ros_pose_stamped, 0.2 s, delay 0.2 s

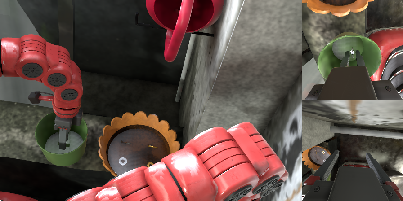R 621 109 540, 0 0 -100, 0 -100 0, 80. L 236 346 313, -10 -14 -98, 4 -99 14, 18. Camera 455 -161 1271, 0 58 -81, 99 12 9
right_pose: {position: {x: 0.6206, y: 0.1092, z: 0.5399}, orientation: {x: 1.000, y: 0.000, z: 0.000, w: 0.000}}
right_gripper: {position: 0.0800}
left_pose: {position: {x: 0.2359, y: 0.3463, z: 0.3126}, orientation: {x: 0.996, y: 0.017, z: -0.053, w: 0.071}}
left_gripper: {position: 0.0177}

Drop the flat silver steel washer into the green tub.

right_pose: {position: {x: 0.6205, y: 0.1092, z: 0.5399}, orientation: {x: 1.000, y: 0.000, z: 0.000, w: 0.000}}
left_pose: {position: {x: 0.2353, y: 0.3446, z: 0.3071}, orientation: {x: 0.996, y: 0.017, z: -0.050, w: 0.069}}
left_gripper: {position: 0.0323}
